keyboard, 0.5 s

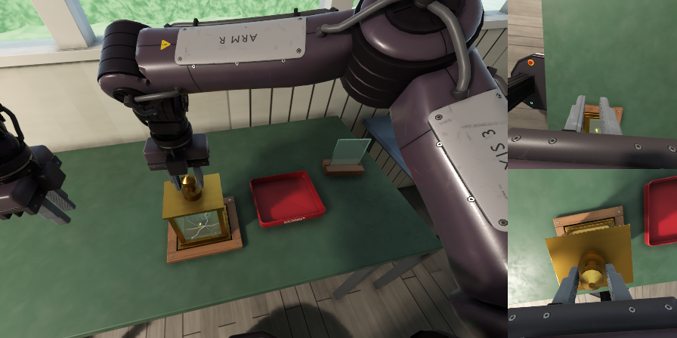R -143 389 311, 0 100 0, 99 0 13, 38. L -360 368 224, 0 100 0, -22 0 98, 20. Base. Head -8 48. Camera 601, 0 74 67, 100 0 0

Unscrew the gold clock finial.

R> d1 q11 x38
